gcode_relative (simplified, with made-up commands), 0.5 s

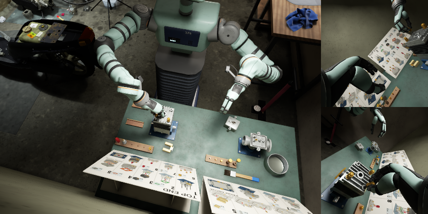R 597 -18 223, 0 0 -100, 17 99 0, 6, tips 13 31 105, 20 49 105, 6 51 105. L 509 260 242, 41 -13 -90, -86 26 -43, 37, tips 12 -14 105, 17 -64 105, 4 -64 106. Base. Camera 933 93 969, -45 -12 -89, -24 97 -1

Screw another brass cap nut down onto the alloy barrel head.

T1 G91 G1 X-1.3 Y-2.0 Z-7.3 A2.0 B-4.7 C0.0 S0.0
T2 G91 G1 X0.0 Y0.0 Z0.0 A0.0 B0.0 C0.0 S37.1
